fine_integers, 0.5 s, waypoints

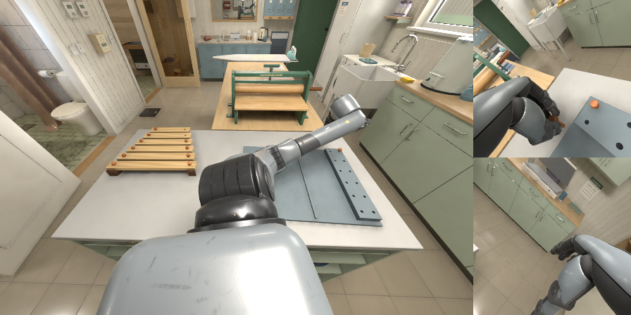R 586 -69 336, 0 0 -100, 100 0 0, 96, tips 17 -13 122, 29 106 123, 6 107 125, -18 107 121. L 584 642 121, 1 0 -100, -55 -84 -1, 9, tips 17 -34 123, 25 -58 124, 6 -60 124, -13 -40 59. Base. Head 83 45. Camera 61 80 586, 8 71 -70, 99 -12 0
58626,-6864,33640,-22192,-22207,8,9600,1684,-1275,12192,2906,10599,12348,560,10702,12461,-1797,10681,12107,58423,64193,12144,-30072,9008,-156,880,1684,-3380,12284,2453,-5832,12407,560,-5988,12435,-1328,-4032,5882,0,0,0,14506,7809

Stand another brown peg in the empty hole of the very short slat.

58536,-6775,33674,-22203,-22216,3,9600,1682,-1267,12195,2905,10593,12350,560,10697,12462,-1797,10676,12109,47594,71222,12875,-30823,5930,-69,0,1864,-4657,11830,2353,-5032,12207,560,-5249,12082,-1339,-4226,5654,4,3,4,14500,7809
